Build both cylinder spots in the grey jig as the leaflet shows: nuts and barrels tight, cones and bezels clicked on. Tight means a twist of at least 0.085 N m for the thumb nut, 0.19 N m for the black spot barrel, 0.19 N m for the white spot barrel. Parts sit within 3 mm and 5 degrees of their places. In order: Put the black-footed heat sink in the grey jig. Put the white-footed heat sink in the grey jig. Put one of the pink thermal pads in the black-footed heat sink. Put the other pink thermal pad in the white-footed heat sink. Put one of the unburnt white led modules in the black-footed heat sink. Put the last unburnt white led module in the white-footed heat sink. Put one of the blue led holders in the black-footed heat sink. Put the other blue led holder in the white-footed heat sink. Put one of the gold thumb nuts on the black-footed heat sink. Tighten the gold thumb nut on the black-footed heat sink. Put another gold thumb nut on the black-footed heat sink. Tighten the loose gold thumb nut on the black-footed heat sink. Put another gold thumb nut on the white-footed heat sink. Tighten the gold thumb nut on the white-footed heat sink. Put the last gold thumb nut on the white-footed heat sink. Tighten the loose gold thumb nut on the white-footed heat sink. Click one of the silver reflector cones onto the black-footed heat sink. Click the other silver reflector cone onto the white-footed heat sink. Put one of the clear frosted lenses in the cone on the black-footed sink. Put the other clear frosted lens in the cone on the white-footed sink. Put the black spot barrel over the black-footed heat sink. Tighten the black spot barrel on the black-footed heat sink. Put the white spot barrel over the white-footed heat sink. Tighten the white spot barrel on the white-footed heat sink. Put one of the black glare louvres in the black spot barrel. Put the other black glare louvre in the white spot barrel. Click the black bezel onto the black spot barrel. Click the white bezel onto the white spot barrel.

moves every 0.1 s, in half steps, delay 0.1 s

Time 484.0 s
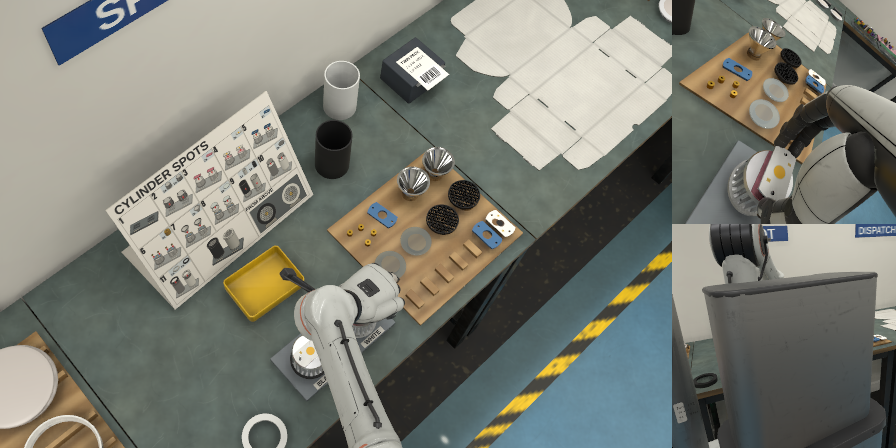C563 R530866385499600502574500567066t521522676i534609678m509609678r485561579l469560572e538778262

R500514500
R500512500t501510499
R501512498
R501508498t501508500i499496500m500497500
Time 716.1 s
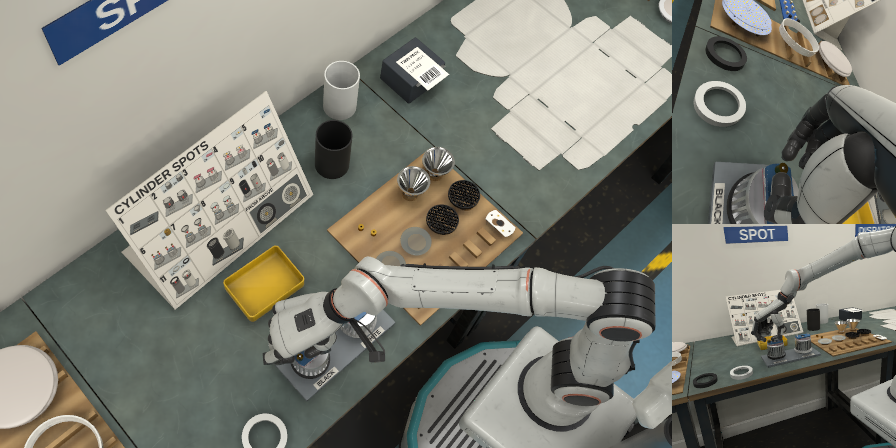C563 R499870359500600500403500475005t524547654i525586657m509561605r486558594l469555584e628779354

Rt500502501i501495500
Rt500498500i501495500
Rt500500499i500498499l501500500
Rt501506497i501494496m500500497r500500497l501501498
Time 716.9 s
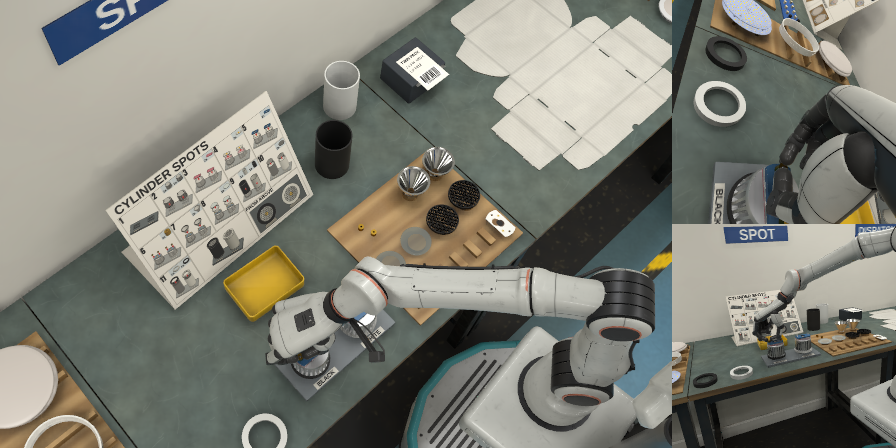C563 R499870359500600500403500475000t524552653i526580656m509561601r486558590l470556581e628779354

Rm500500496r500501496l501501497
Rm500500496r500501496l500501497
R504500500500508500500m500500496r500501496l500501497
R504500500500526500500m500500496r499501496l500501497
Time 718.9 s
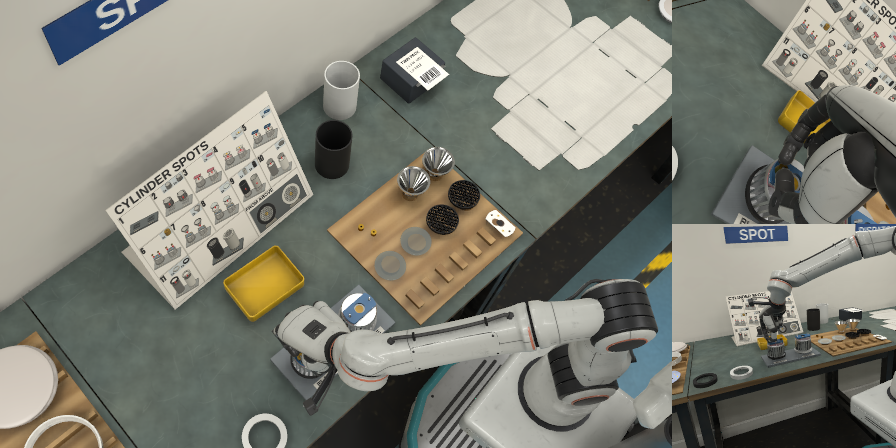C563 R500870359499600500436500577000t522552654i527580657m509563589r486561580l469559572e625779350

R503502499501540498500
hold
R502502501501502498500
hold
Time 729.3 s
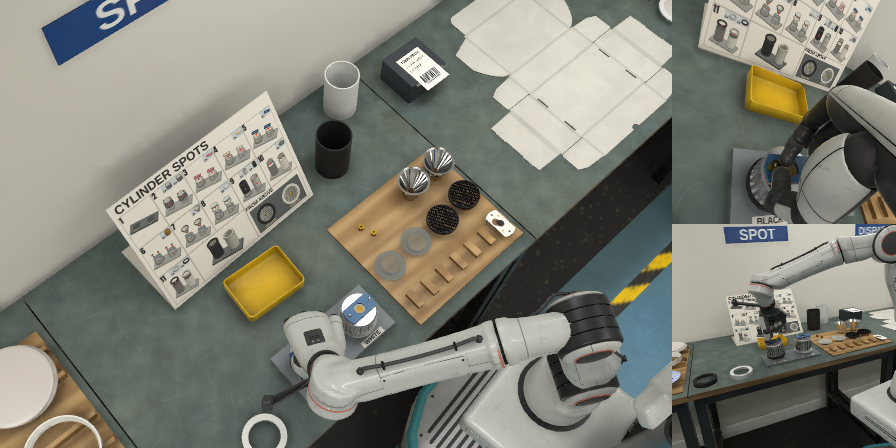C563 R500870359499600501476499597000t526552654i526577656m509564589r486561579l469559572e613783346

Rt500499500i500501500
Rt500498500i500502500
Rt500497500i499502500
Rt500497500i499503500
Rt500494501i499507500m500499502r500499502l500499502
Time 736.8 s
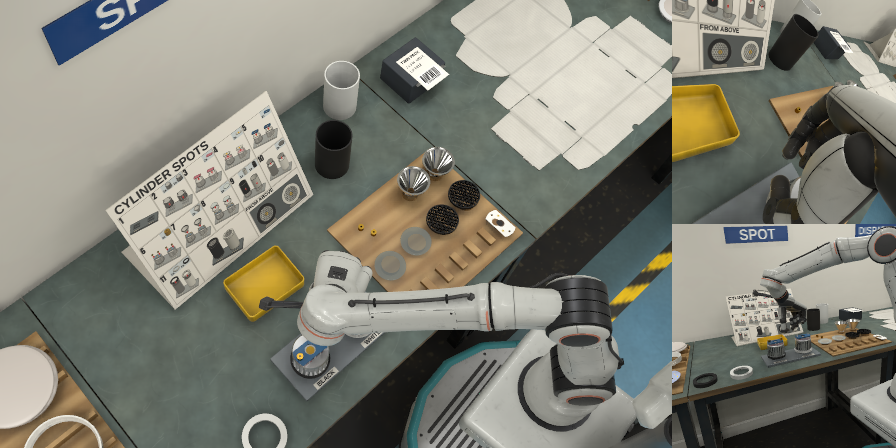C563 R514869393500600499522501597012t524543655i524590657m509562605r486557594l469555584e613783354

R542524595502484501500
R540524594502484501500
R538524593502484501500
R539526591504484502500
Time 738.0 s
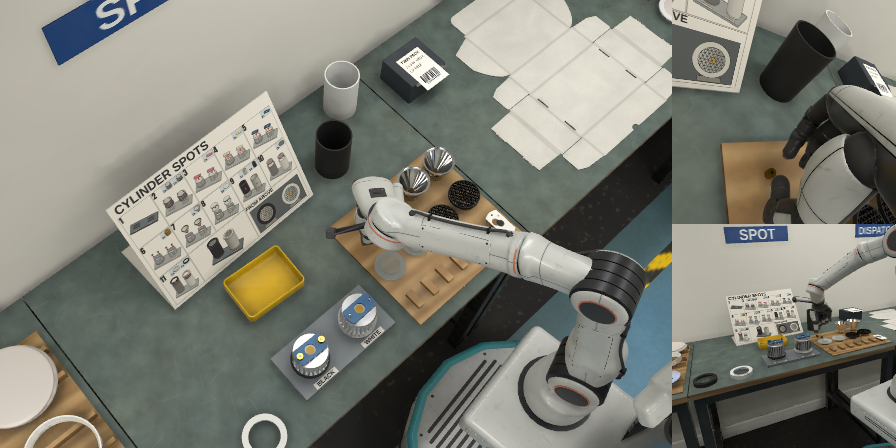C563 R534883442500600499492501600012t524543655i524590657m509562605r486557594l469555584e625780362

hold
hold
hold
hold
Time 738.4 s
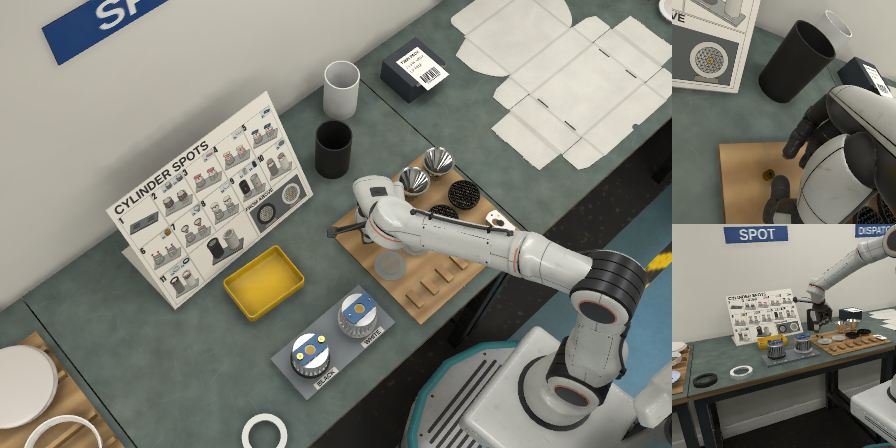C563 R534883443500600500492500600012t524543655i524590657m509562605r486557594l469555584e625780362

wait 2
R500512500
R500526500
R500534500
R501532498
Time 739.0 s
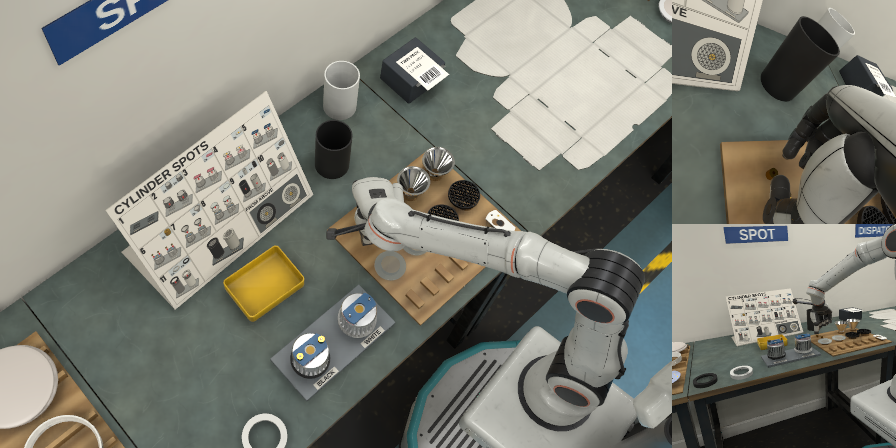C563 R534886443501600500492500600012t524543655i524590657m509562605r486557594l469555584e623780363

R501526498
R502518501
R502508501
Ri500501500
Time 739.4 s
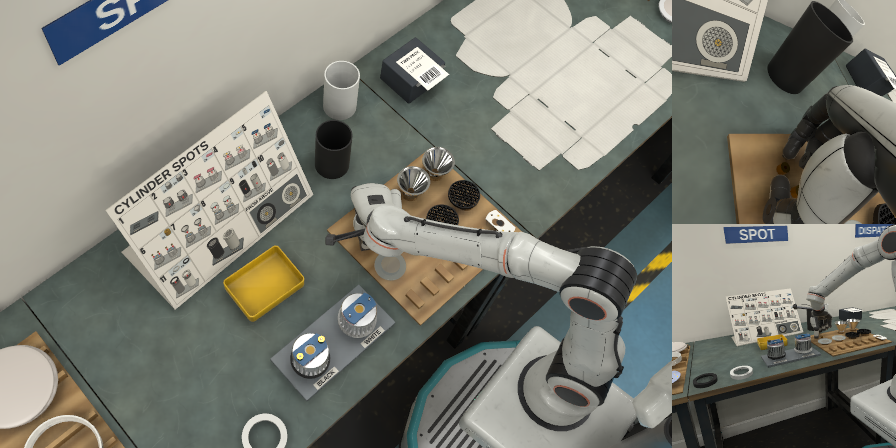C563 R534892443500600500492500600012t524543655i525590656m509562605r486557594l469555584e621781364

hold
hold
Rt500504500i500498501
Rt500505500i500496501
hold
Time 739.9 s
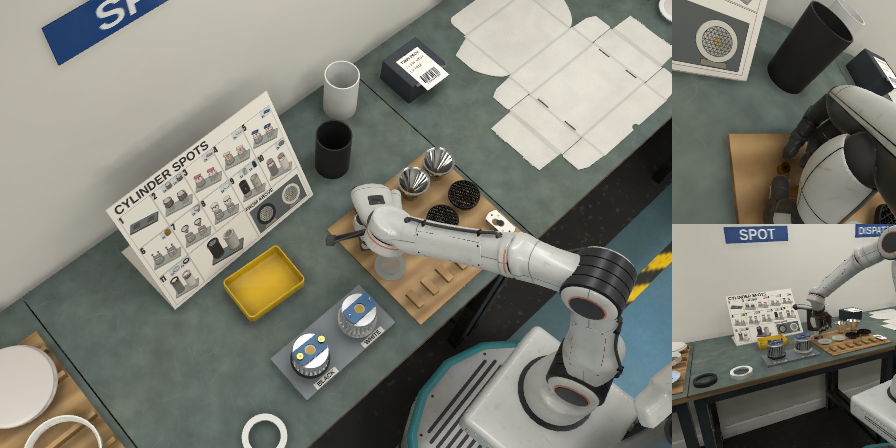C563 R534892443500600500492500600011t524544655i525590656m509562605r486557594l469555584e621781364

Rt500503500i500495501
Rt500502500i500495500
Rt500502500i500495500
Rt500503500i500495500
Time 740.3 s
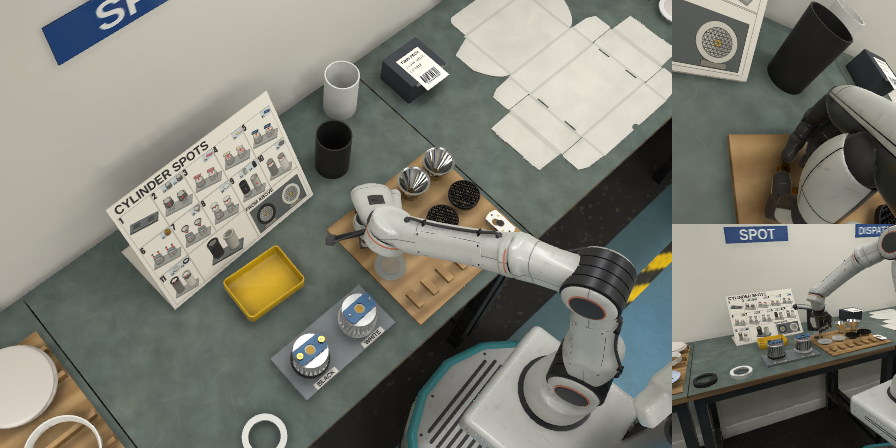C563 R534892443500600500492500600003t524549655i525584656m509562605r486557594l469555584e621781364

Rt500504500i500496501
Rt500500499i500499500
Rt501502498i501498499m500500497r500501497l501500498
Ri501498498m500499495r500500496l501501496
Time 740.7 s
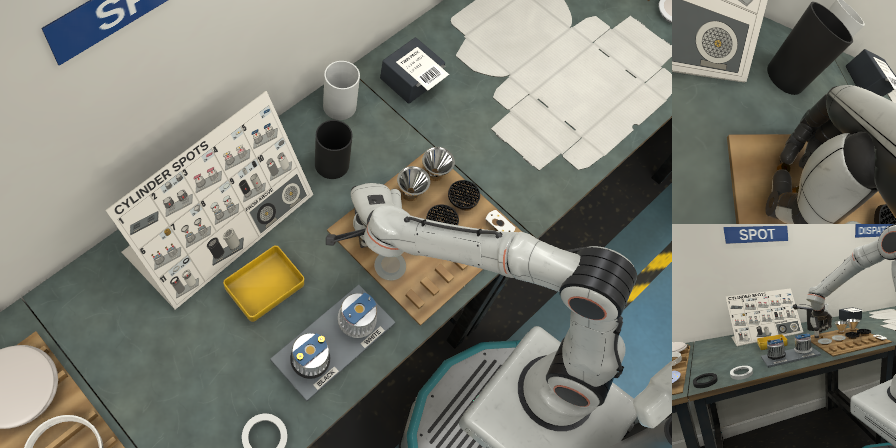C563 R534892443500600500492500600000t524550655i526581657m509562605r486557594l469555584e621781364

Rt500504499i500497499r500500496
Rm500500495r500500496l501501496
Rm500500495r500500496l501501497
Rm500500496r500500496l500501497
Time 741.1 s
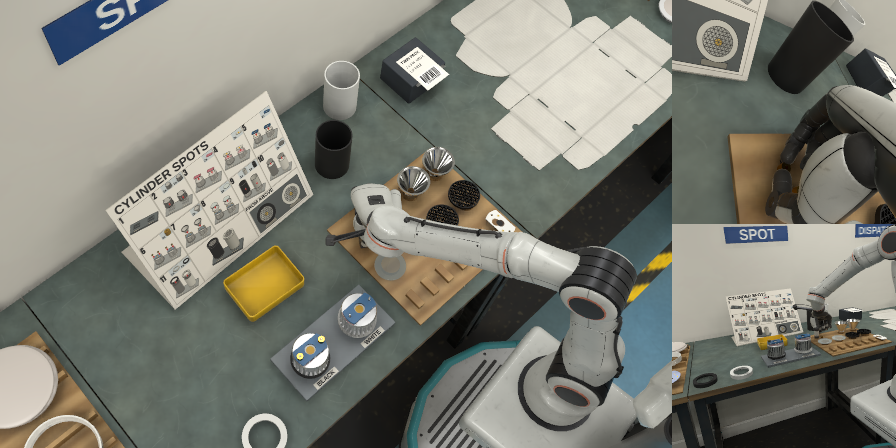C563 R534892443500600500492500600000t524551654i526581656m509561600r486557589l470556580e621781364

R503494499m500500496r499501496l500501497
R503486499
R502482501i501496499m500501497r500501497l500501497
R502480501
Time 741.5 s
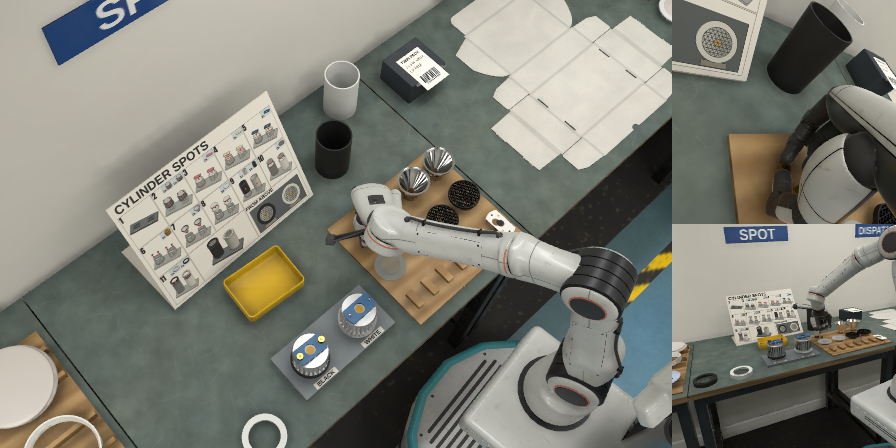C563 R534891443500600500492500600000t524551655i526581656m509561594r486558584l470558576e621781364

R502474496500496500500m500502498r500502498
R500470491500490500500
R499470479500480500500
R497472468500470500500
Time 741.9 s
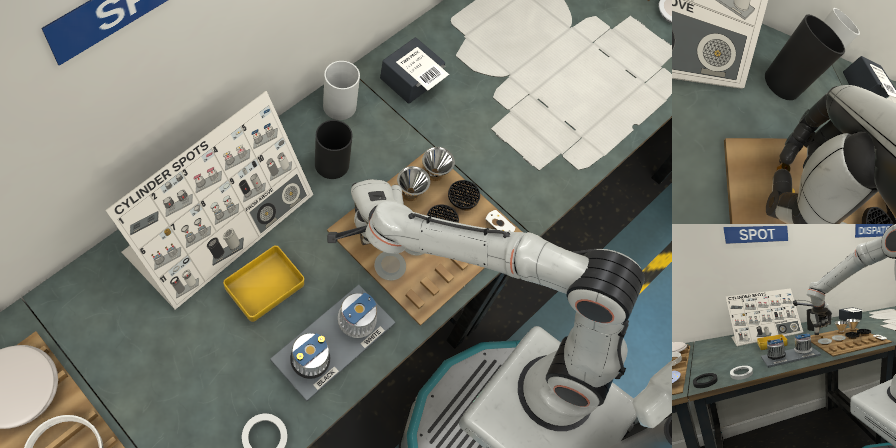C563 R534886442500600500488500599000t524551655i526581657m509563591r486559582l469559574e624780362

R496474461500464500500
R495476458499464502500
R496476456499464502500
R495476458499464502500
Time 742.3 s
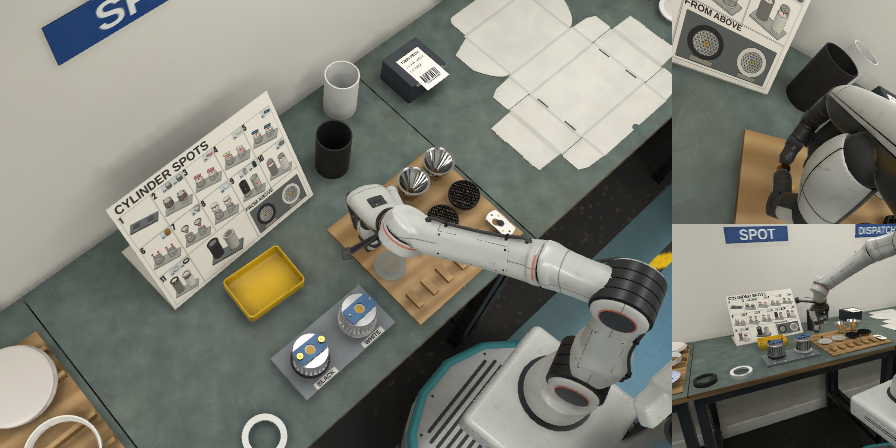C563 R532881434501600501464500593000t524551655i526581657m509564591r486560582l469559574e632778357

R495478458499464502500
R494478455497464501500
R494480455497464501500
R494478455497464501500
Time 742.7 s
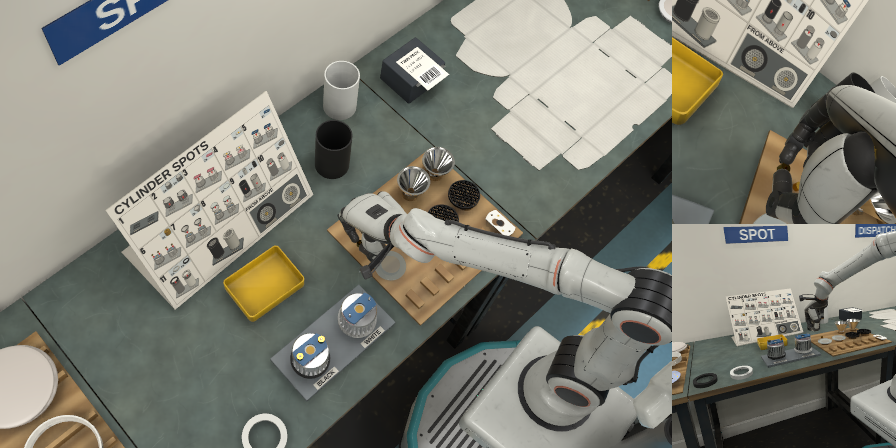C563 R531876424501600501440499580000t524551655i526581657m509564591r486560582l469559574e640778353

R496480456497464501500
R495480458497464501500
R493480457497464501500
R494480455497464501500
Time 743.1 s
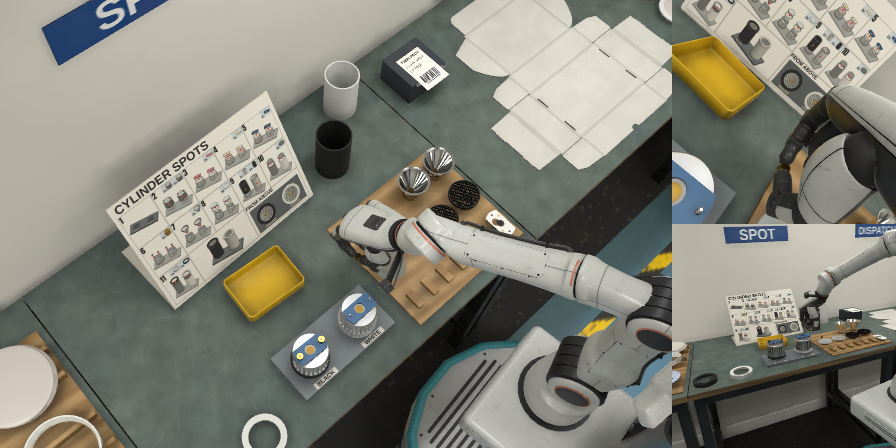C563 R530872414500600501420500560000t524551655i526581657m509564591r486560582l469559574e645778350

R494482455497464501500
R494482455496464500500
R493482457496464500500
R494482455497464501500
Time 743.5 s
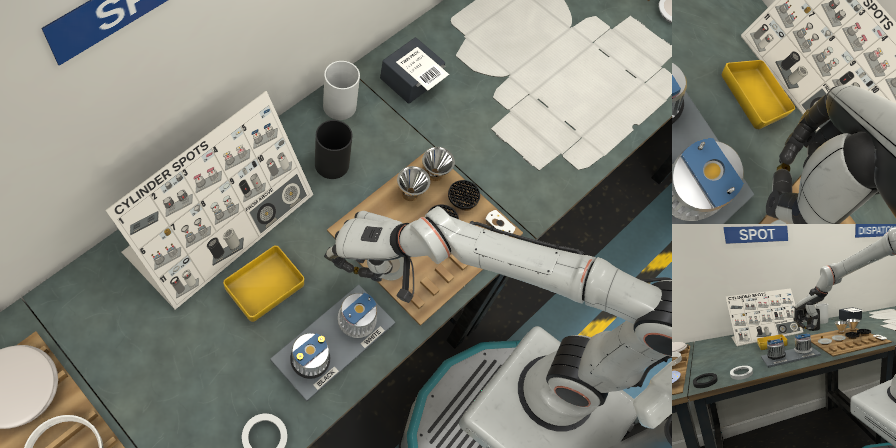C563 R528868405500600501406500535000t524551655i526581657m509564591r486560582l469559574e648778348

R495482454497464501500
R493482453497464501500
R492484455496464500500
R492486455496464500500
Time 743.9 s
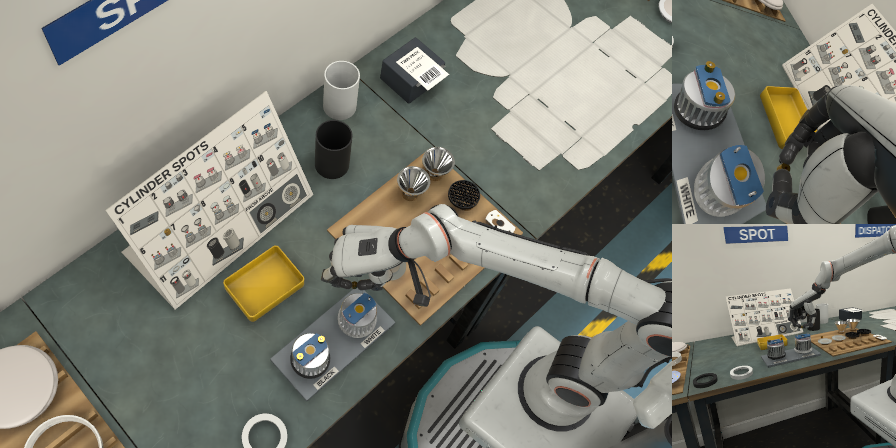C563 R526864394500600502400499508000t524551655i526581657m509564591r486560582l469559574e649778348

R494488455496464500500
R494490455498464499500t501503499i500496498
R495498464498470499500
R498506477496480498500
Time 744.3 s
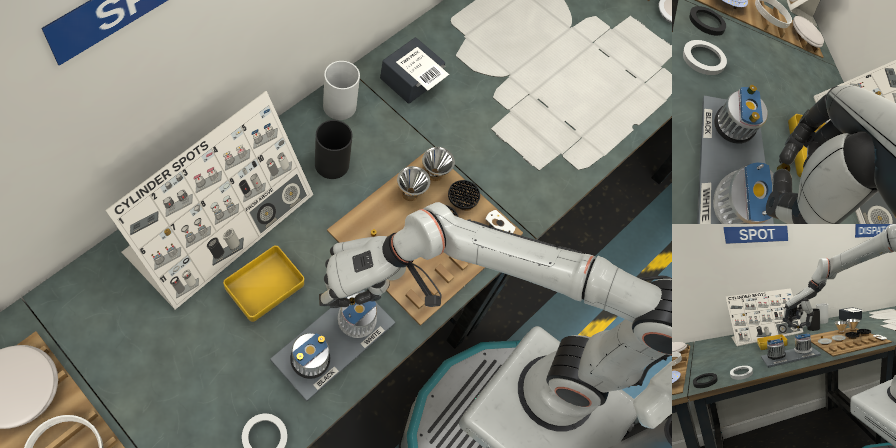C563 R525861384499600501402500480000t524551655i526581657m509564591r486560582l469559574e647778349

R499506488496488500500
R502502496497496501500
hold
hold
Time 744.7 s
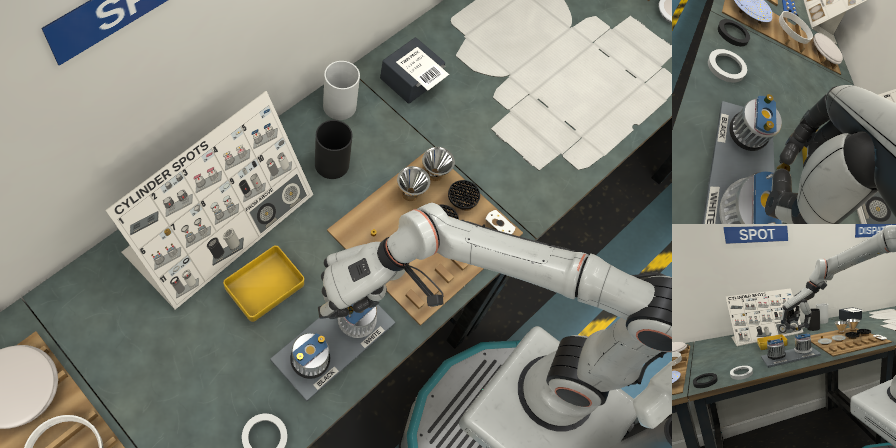C563 R524862381499600500405500470000t525551655i526580657m509564591r486560582l469559574e645778350

R500506500
R500514500
R500518500
R500518500
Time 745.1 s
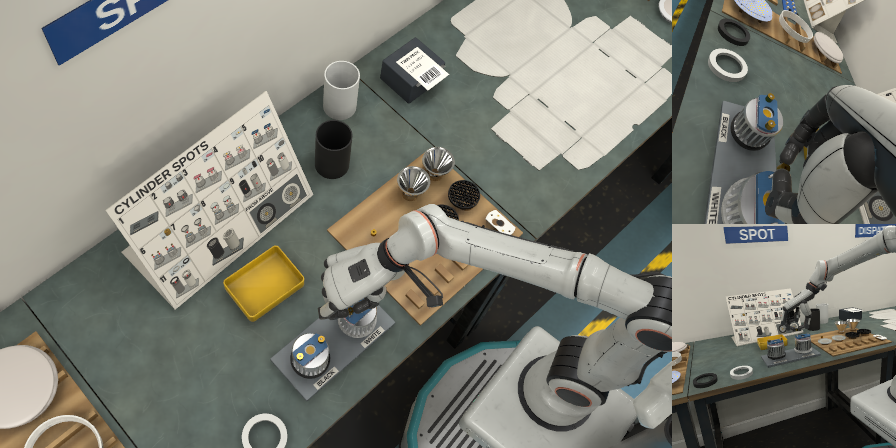C563 R524864381500600500404500471000t525551655i526580657m509564591r486560582l469559574e644778350

R502514501
R502510501
R502504501
R502502501
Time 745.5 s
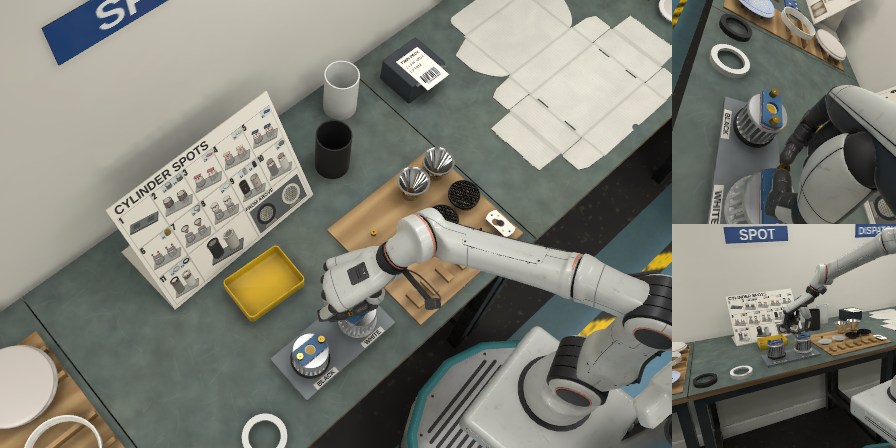C563 R524867381500600500404500470000t525551655i526580657m509564591r486560582l469559574e643778351

hold
R501500498
R503500499
hold
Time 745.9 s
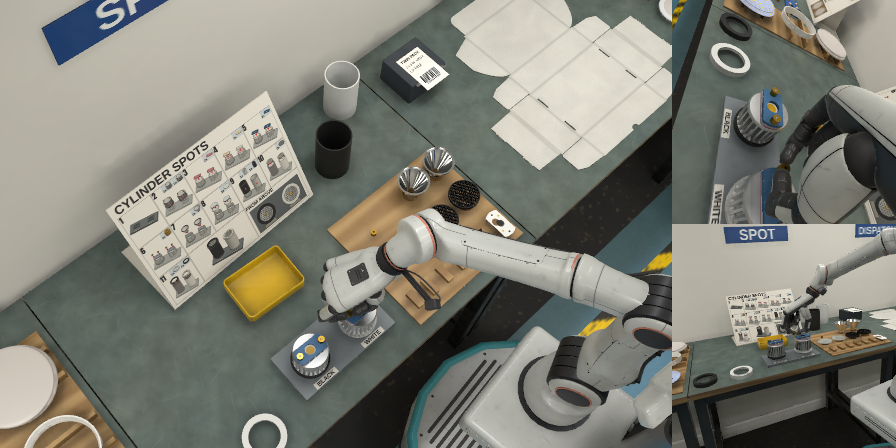C563 R524868381499600500404499471000t525551655i526580657m509564591r486560582l469559574e643778351

R502500501
R501502503
hold
hold
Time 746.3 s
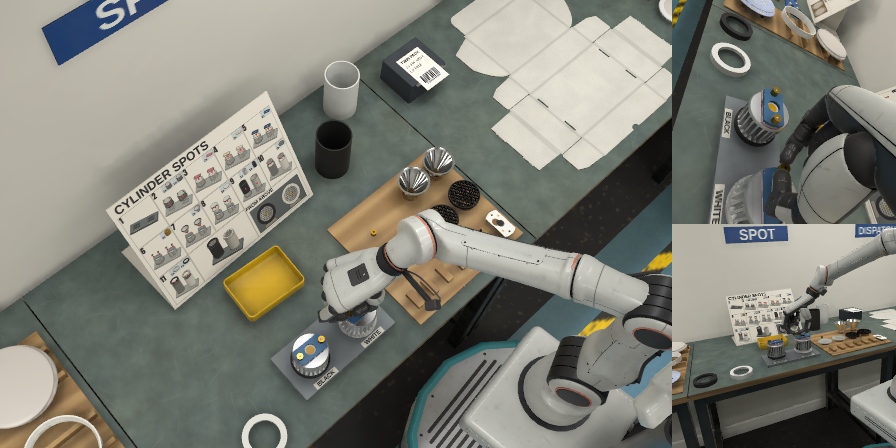C563 R524868381499600500404499470000t525551655i526580657m509564591r486560582l469559574e643778351

hold
R501500498
hold
hold
R502498501
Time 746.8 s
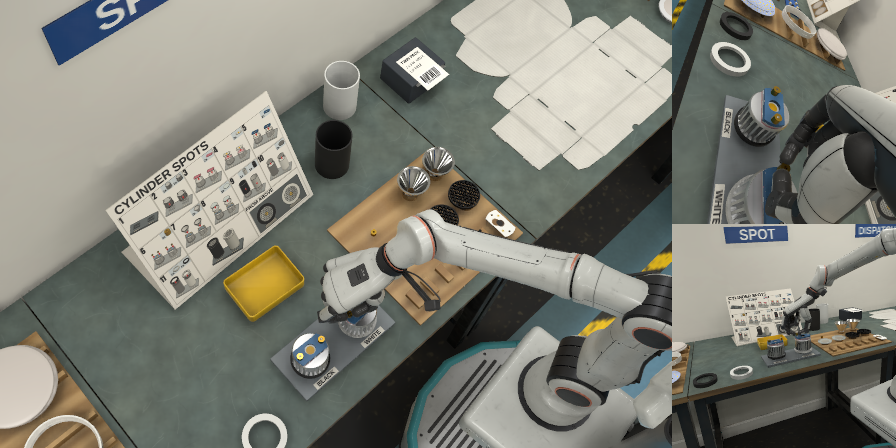C563 R524869381499600500404499471000t525551655i526580657m509564591r486560582l469559574e643778351

hold
hold
R502502501
R502506501
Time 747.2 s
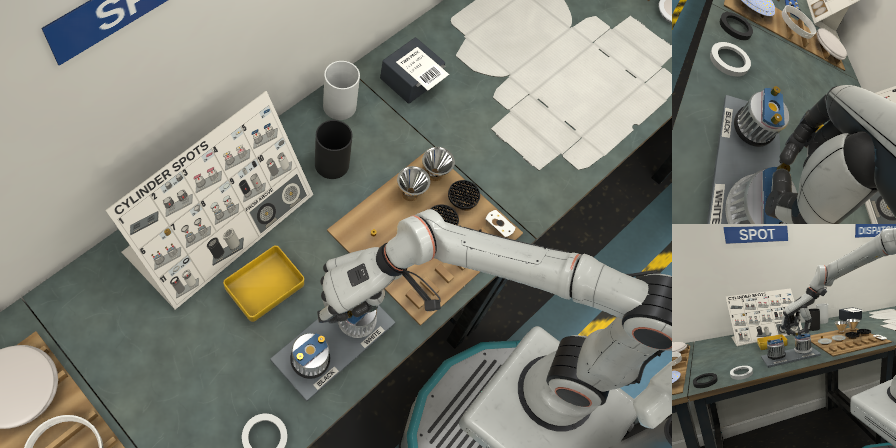C563 R524869381499600500404499471000t525551655i526580657m509564591r486560582l469559574e643778351

R502508501
hold
R502502501
hold
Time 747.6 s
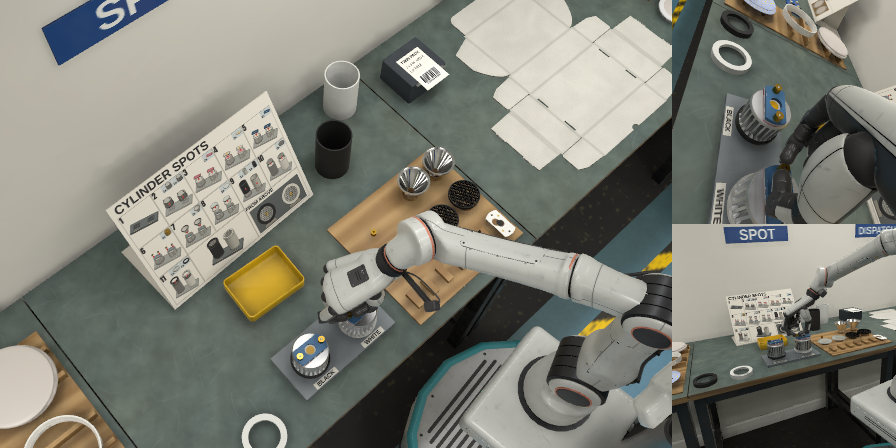C563 R524870381499600500404499471000t525550655i526580656m509564591r486560582l469559574e643778351

hold
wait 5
R502500501500512500500
R502500501500524500500
R503500499500528500500
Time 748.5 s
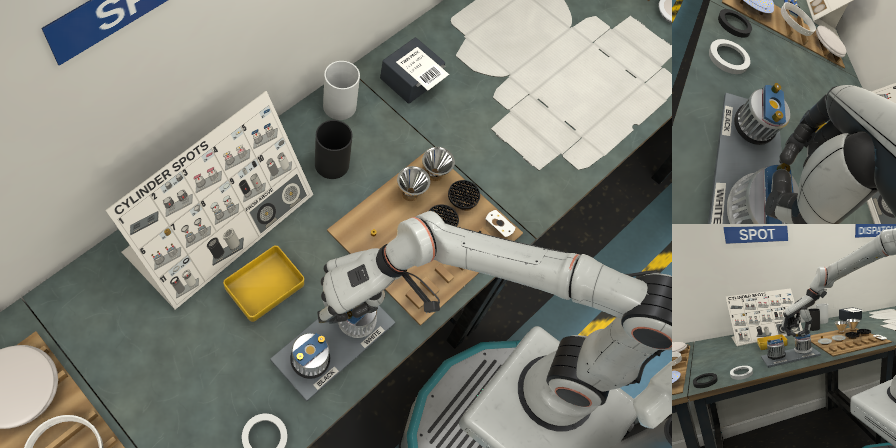C563 R524870381500600500403500474000t525550655i526580656m509564591r486560582l469559574e644778351

R504500502502528501500
R504500502502528501500
R504502502500530500500
R504502500500534500500
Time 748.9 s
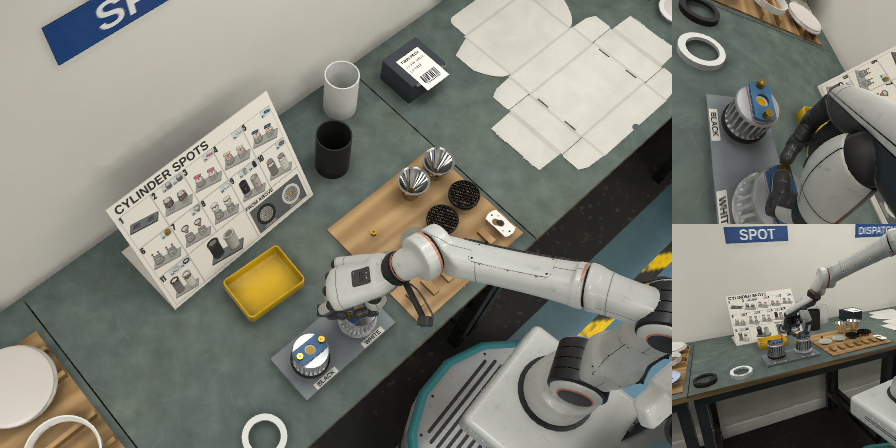C563 R524870381500600500400500496000t525550655i526580656m509564591r486560582l469559574e648778349

R504500500502538501500
R504500500502538501500
R504500500500538500500
R503502499500540500500
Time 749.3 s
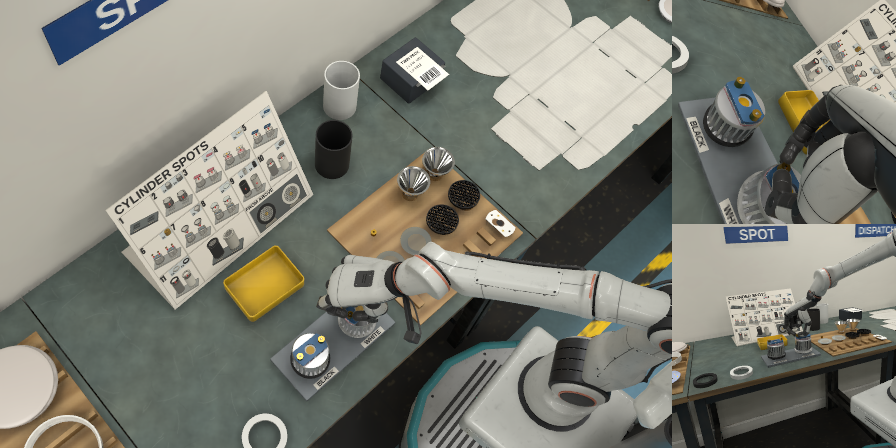C563 R525871381500600499403500524000t525550655i526580656m509564591r486560582l469559574e653778348

R503502499501542498500
R503500499501542498500
R502500501503542499500
R504502500503550499500
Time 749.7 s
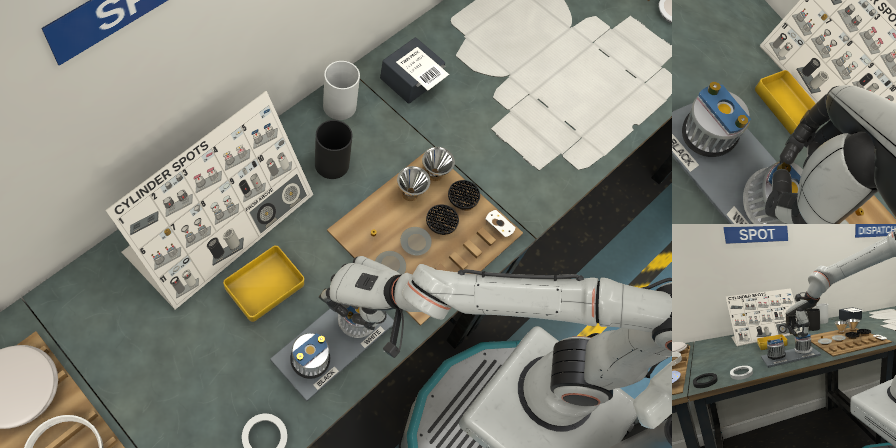C563 R525871381500600499415500553000t525550655i526580656m509564591r486560582l469559574e654779349

R504502500501562498500
R503502499501570498500
R503502499501576498500
R503502499501582498500
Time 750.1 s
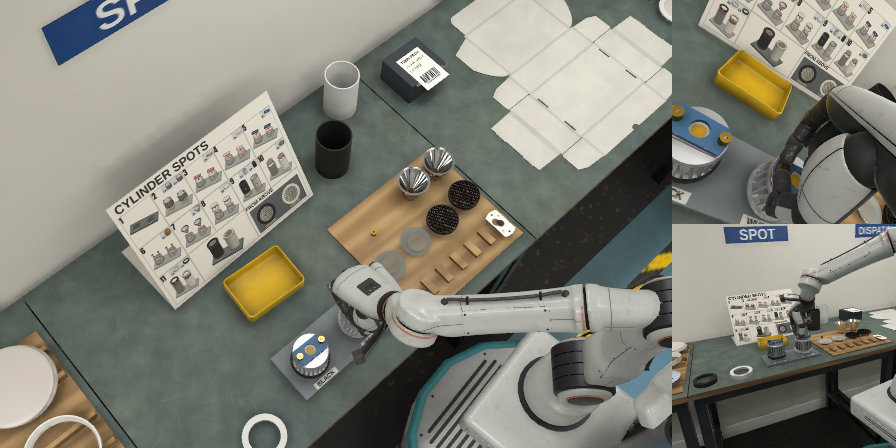C563 R525870381499600500447500585000t525550655i526580656m509564591r486560582l469559574e647778351

R501502498499586497500
R502502496499586497500
R502502496500584496500
R502502496498584495500
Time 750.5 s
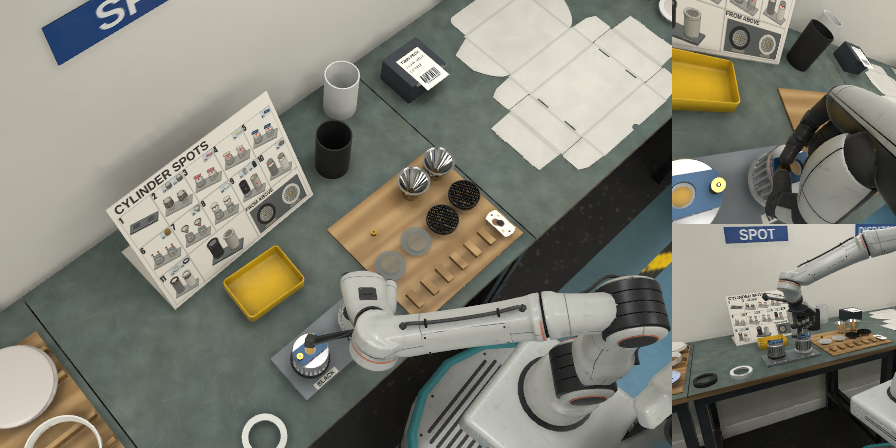C563 R525870381498600500508500600000t525550655i526580656m509564591r486560582l469559574e629779351

R502502496497584496500
R502502496499572497500
R501502498499538497500
Rt500502499i500497498
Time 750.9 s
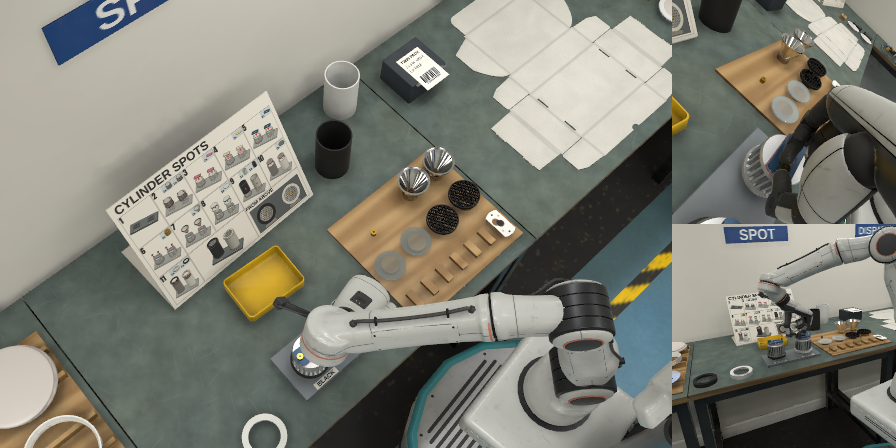C563 R525871380499600501563500577000t525550655i526580656m509564591r486560582l469559574e610784351

R504500497496500498500t500501500i500499500
Rt500499500i500501500
Rt500498500i500502500
Rt500497500i500502500
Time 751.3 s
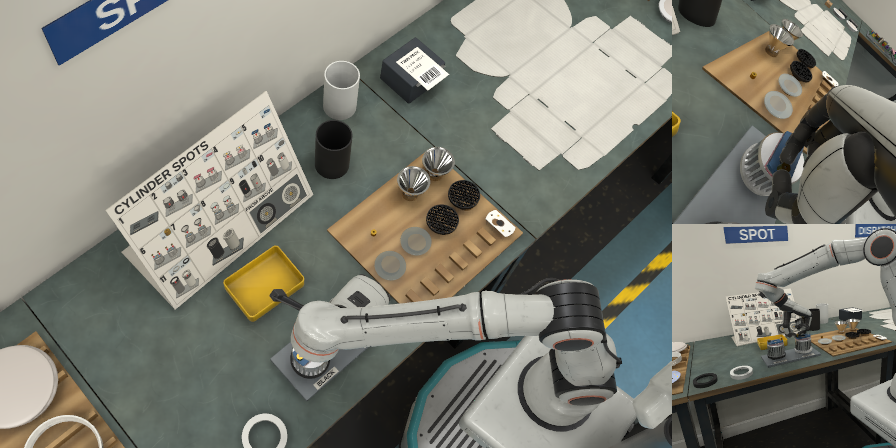C563 R525871380500600500567500574001t524550655i526581656m509564591r486560582l469559574e608784352

R502500501t500497500i499503500
Ri499504500
hold
Ri500502500m500499504r500499503l500499502
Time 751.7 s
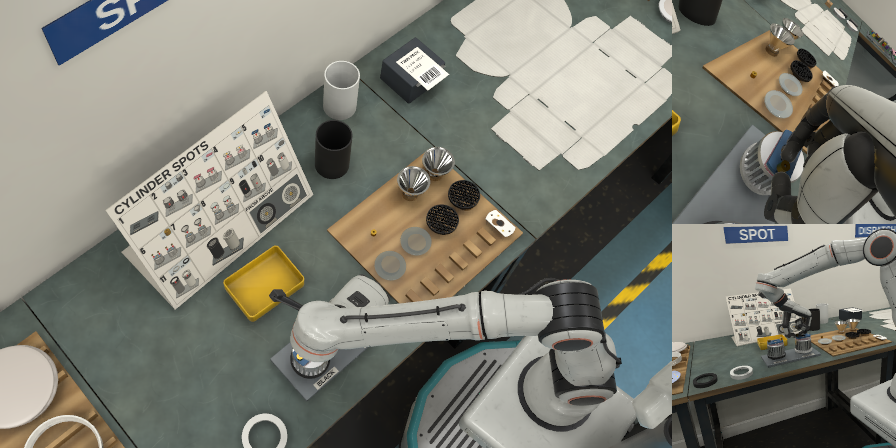C563 R525871380500600500567500574007t524547655i525585656m509564591r486560582l469559574e608784352

Rm500499508r500498506l500499504
Rm500500509r500499505l500499504
Rm500500508l502497505
Rm500499505r500500503l501497505
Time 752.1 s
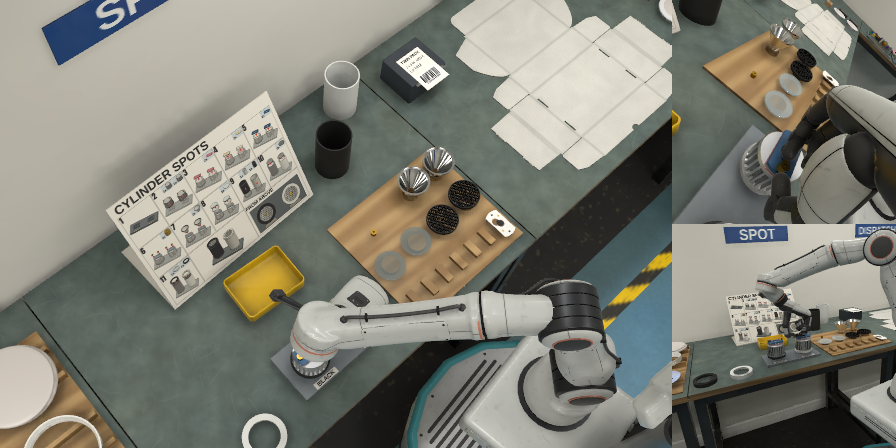C563 R525871380500600500567500575008t524546655i525587656m509562599r486558587l469557577e608784352

Rm499500503l501498504
Rm499500502r500500503
Rr500500503l500501502
Rr500500503
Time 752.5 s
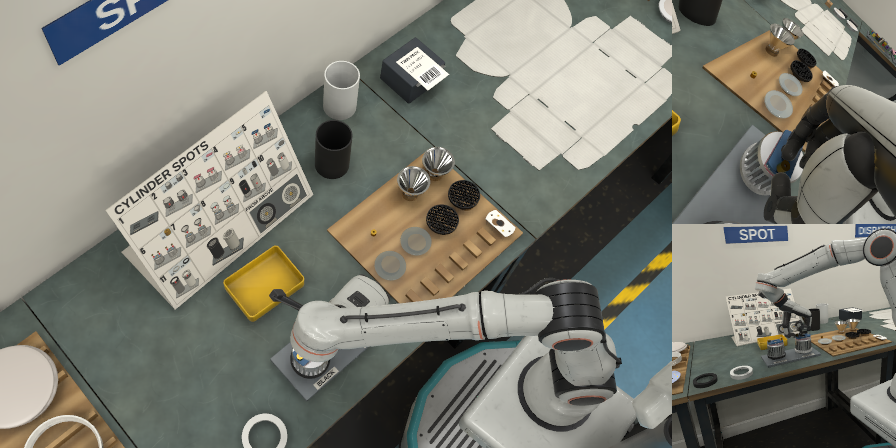C563 R525871380500600500567500575007t524546655i525587656m509562604r486558590l470554582e608784352

Rm500500501l500501502
Rr500499502
hold
hold
R504490502500486500500
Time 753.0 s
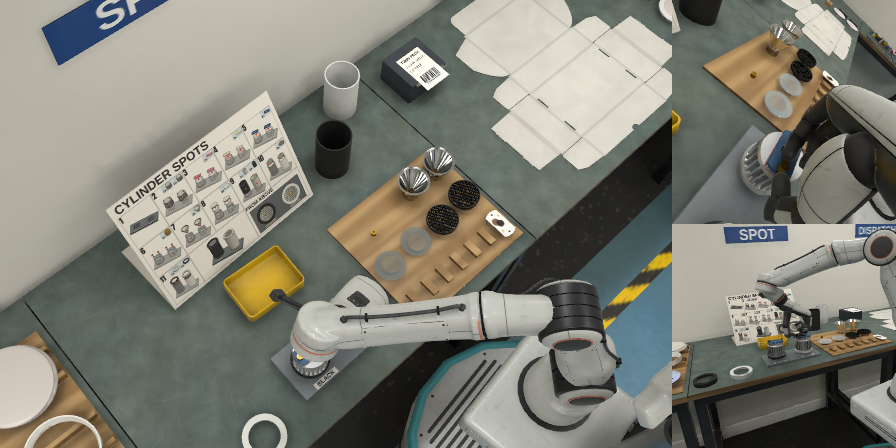C563 R525871380500600500567500575007t524546655i525587656m509562605r486557594l470556585e608784352

R503484504498466499500
R503488504498442499500
R504496502499422502500
R504496502501414503500
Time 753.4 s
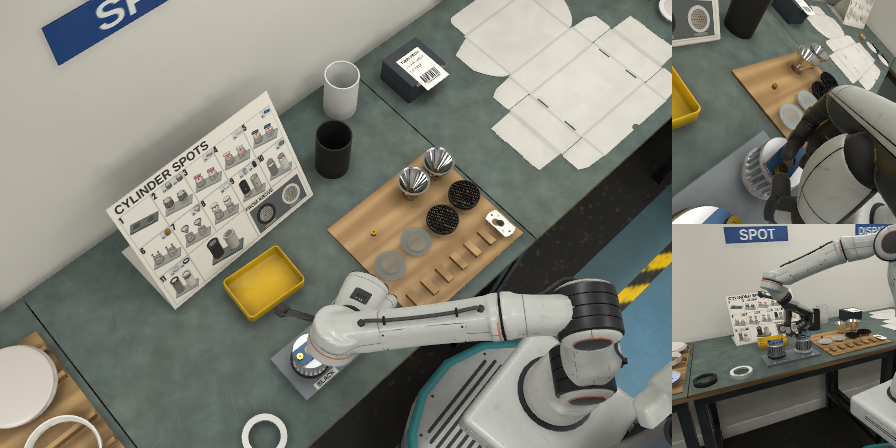C563 R525869381501600499539501592007t524546655i525587656m509562605r486557594l470556585e615782351

R504496502501414503500
R501498503499412502500
R501498503498412504500
R503496504500414504500
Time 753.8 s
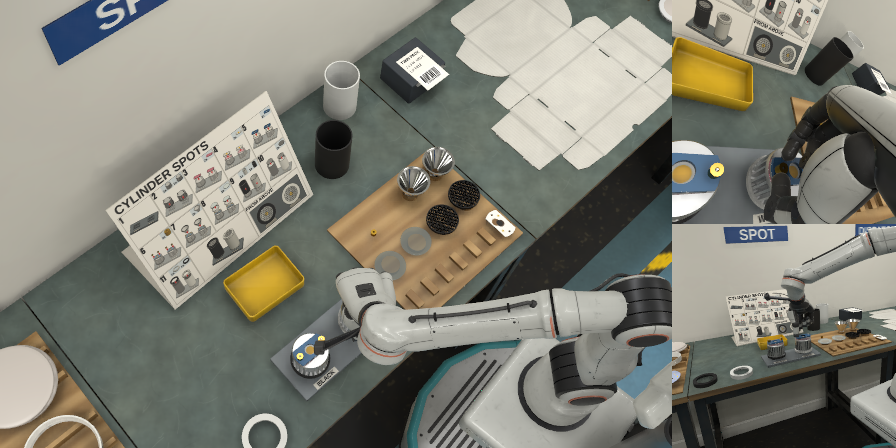C563 R525869381502600499473501596007t524546655i525587656m509562605r486557594l470556585e635778352

R503496504500418504500
R501496503498430504500
R501496503498446504500
R501496503500452504500
